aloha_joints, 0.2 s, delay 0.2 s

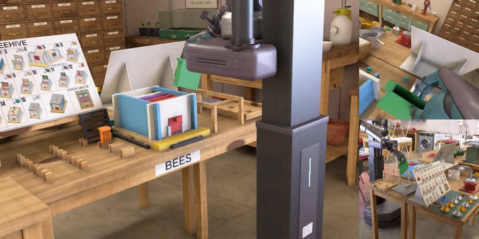R joints 85 75 66 99 -44 24 -15, 527 -202 227, 6 35 -94, 100 6 8, 19, tips 15 30 124, 24 64 126, 6 64 125, -10 41 56, -22 42 51. Torso joints 813. Base. Camera -789 969 501, 74 -62 -28, -65 -76 -5
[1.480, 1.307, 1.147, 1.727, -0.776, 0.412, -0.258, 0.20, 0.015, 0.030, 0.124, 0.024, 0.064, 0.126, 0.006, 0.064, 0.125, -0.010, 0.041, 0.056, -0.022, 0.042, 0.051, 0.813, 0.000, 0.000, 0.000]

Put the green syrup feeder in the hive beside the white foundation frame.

[1.144, 0.782, 0.763, 1.934, -0.833, 0.049, 0.119, 0.04, 0.017, 0.048, 0.119, 0.022, 0.053, 0.122, 0.006, 0.056, 0.122, -0.010, 0.043, 0.055, -0.021, 0.041, 0.051, 0.812, 0.000, 0.000, 0.000]
